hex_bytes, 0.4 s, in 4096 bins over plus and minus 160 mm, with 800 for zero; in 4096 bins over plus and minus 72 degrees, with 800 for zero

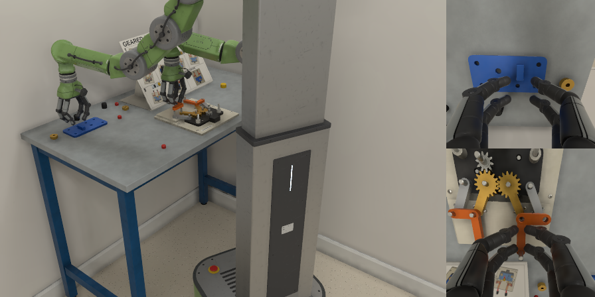R -196 709 1695, 0 100 0, -56 0 -83, 8, tips 19 -10 146, 18 14 146, -18 13 146, -18 -12 146. L -557 730 1581, 0 100 0, -62 0 -79, 32, tips 19 24 147, 18 -24 146, -18 -24 146, -18 24 147. Base. Camera 776, 0 48 88, 100 1 0

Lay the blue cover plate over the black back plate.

7F780785B7F77F8810FFF800800800800800800800800800800800800800800800800800800BF4800800800800800800800800800800800800800800800
